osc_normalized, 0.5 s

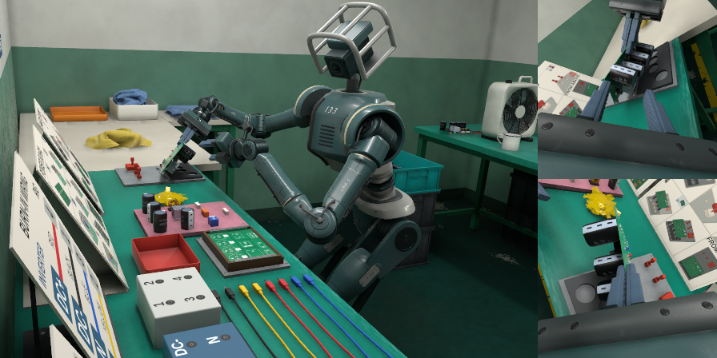R 543 -211 127, 55 65 -53, 78 -16 61, 1. L 479 -60 133, 51 -83 -21, -59 -16 -79, 48. Base. Camera 768 1534 528, -28 -92 -28, -96 28 5

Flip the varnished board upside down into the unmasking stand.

[-0.057, -0.161, -0.111, -0.060, -0.543, 0.120, 1.00, 0.005, 0.073, 0.019, -0.121, 0.528, 0.035, 0.12, 0.000, 0.000, 0.000]
